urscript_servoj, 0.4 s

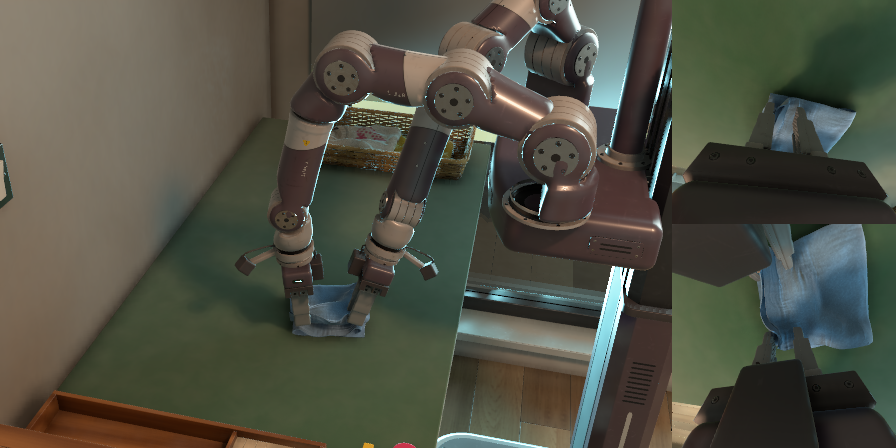R joints -53 38 70 50 124 -10 -85, 352 140 817, 28 14 -95, 23 -97 -8, 28. L joints -2 68 6 93 12 18 -170, 448 163 815, -8 -6 -99, 35 -94 3, 28. Torso joints 798. Base. Camera 127 1312 1744, 19 -83 -53, -97 -24 2
servoj([-0.9173, 0.6546, 1.2203, 0.8766, 2.1620, -0.1704, -1.4902]) # right
rq_move(180) # right
servoj([-0.0303, 1.1785, 0.1025, 1.6314, 0.2157, 0.3105, -2.9617]) # left
rq_move(180) # left
set_torso([0.798])
set_base([0.000, 0.000, 0.0000])

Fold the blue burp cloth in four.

servoj([-0.0342, 1.1766, 0.1044, 1.6347, 0.2186, 0.3074, -2.9608]) # left
set_base([0.000, 0.000, 0.0001])
